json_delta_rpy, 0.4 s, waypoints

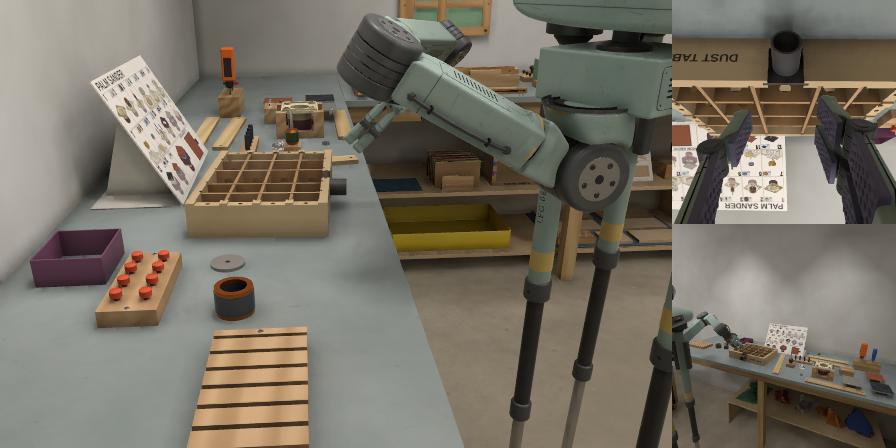R 346 -430 150, 59 -39 -71, 55 83 0, 53. Base. Camera 1037 572 455, -50 -78 -38, -84 54 -1

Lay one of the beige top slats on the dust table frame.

{"arm": {"position": {"x": 0.0, "y": -0.6, "z": -0.5}, "rotation": {"roll": 0.1, "pitch": 0.0, "yaw": 0.1}}, "base": {"forward": 3.0, "left": -22.3, "turn_left": -1.4}}
